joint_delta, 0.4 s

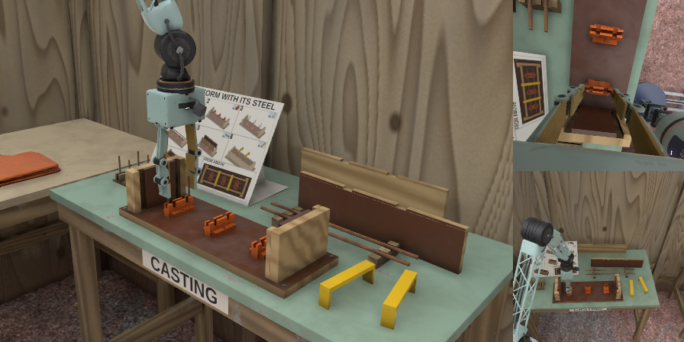R joints 28 32 126 0 22 -118, 555 -280 950, -1 0 -100, -100 0 1, 73. Torso joints 153. Base. Camera -268 -1282 1462, 70 63 -35, 67 -74 2

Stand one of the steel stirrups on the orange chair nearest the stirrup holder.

R500501500500499500514 B500500500
